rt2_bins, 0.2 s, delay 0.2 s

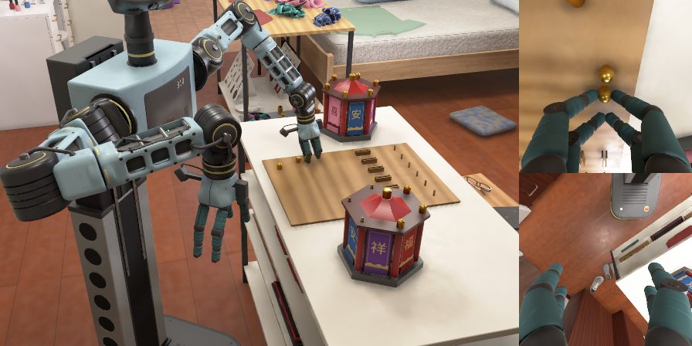R 386 -275 314, 0 0 -100, 0 100 0, 112, tips 19 -66 131, 19 66 131, -19 66 131, -19 -66 131. L 284 558 28, 14 10 -98, -58 81 0, 16, tips 18 15 132, 19 -17 132, -19 -7 131, -19 7 131. Base. Camera 814 -1062 979, -35 78 -51, 92 40 -1

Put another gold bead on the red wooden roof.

0 128 128 128 128 128 128 0 128 128 128 128 128 128 128 128 128 128 128 128 128 128 128 128 128 128 254 128 123 126 128 137 123 128 136 123 128 120 123 128 128 128
